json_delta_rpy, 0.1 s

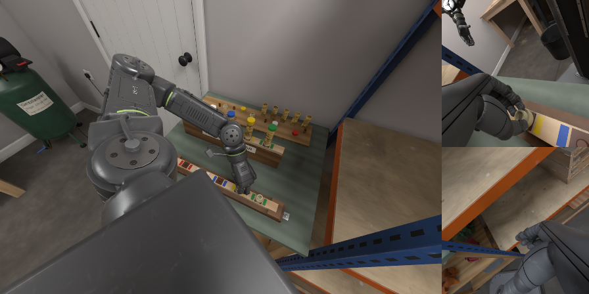R 263 -330 104, -14 87 -48, 76 -21 -61, 81, tips 13 -10 103, 18 89 104, 3 90 105, -11 90 102, -24 88 86. L 286 212 54, 0 0 -100, 17 98 0, 11, tips 12 -26 104, 20 -50 105, 5 -50 104, -8 -36 47, -18 -35 43. Base. Head 53 53. Camera 94 59 593, 36 49 -80, 80 -60 0

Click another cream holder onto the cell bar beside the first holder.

{"left": {"position": {"x": 0.4, "y": 0.7, "z": 0.5}, "grip": 0.12, "thumb": {"thumb_x": 0.1, "thumb_y": 3.7, "thumb_z": 0.0}, "index": {"index_x": 0.1, "index_y": -1.4, "index_z": -0.7}, "middle": {"middle_x": 0.0, "middle_y": -1.4, "middle_z": -0.6}}}
